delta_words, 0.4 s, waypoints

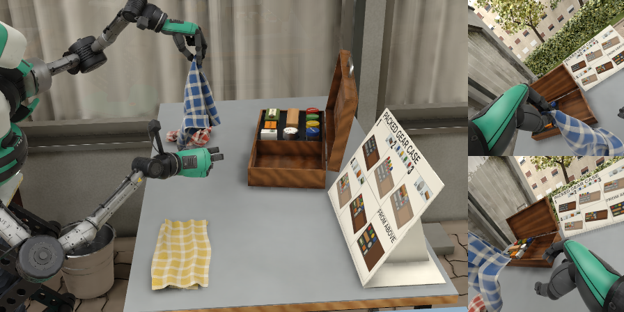R -107 724 1413, 12 41 91, 99 -8 -9, 50, tips 15 14 124, 24 79 125, 7 79 125, -10 40 66, -21 39 59. L -116 502 1565, 33 94 2, -94 33 -6, 0, tips 14 -39 125, 25 -49 125, 6 -48 125, -10 -43 56, -22 -42 51. Base. Camera 1702, -1 46 89, 100 3 0

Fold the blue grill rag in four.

R left 4 up 10 away 6 tipnear 1 cw 1 close 2t500502500i500498500m500498500r500500500l500500499 L right 0 open 1t503483494i496508497m499507497r500500500l500500500 B500500500
